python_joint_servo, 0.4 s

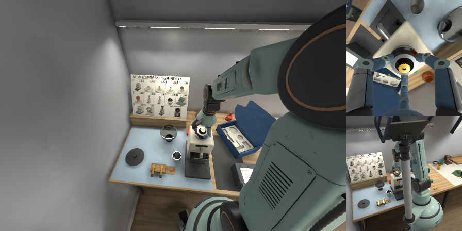R joints 12 5 124 2 45 -8, 358 -74 1045, 1 0 -100, 100 -9 1, 52, tips 0 -33 147, 30 17 146, -30 18 146. Torso joints 304. Base. Camera 47 187 1557, 66 -20 -72, -29 -96 0
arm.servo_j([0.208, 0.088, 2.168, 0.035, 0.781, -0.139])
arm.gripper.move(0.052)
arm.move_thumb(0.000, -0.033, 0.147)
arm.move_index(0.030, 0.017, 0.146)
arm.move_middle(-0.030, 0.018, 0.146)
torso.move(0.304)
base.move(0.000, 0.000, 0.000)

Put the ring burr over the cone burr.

arm.servo_j([0.208, 0.090, 2.170, 0.035, 0.776, -0.139])
arm.gripper.move(0.037)
arm.move_thumb(0.000, -0.019, 0.142)
arm.move_index(0.014, 0.007, 0.141)
arm.move_middle(-0.014, 0.006, 0.140)
